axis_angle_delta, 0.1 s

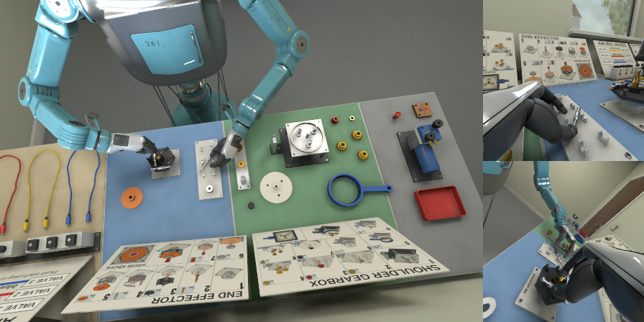R 437 -132 923, 2 19 -98, 18 96 19, 10, tips 15 29 124, 15 64 126, 6 44 75. L 479 69 845, 9 -72 -69, -96 12 -25, 16, tips 16 -25 124, 15 -69 125, 6 -44 74. Base. Camera 817 157 1734, -33 1 -94, 17 98 -5

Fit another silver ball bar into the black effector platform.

right position: -0.1 0.3 -0.3; rotation: -0.36 -0.72 0.59 8.0; gripper: 1.0; thumb: 0.0 0.0 0.0; index: 0.0 0.0 0.0; middle: 0.0 -0.1 0.0
left position: 0.3 -0.4 0.0; rotation: 0.68 0.21 -0.70 0.1; gripper: 1.7; thumb: -0.2 0.1 0.0; index: 0.0 0.0 0.0; middle: 0.0 0.0 0.0
base: 0.0 0.0 0.0
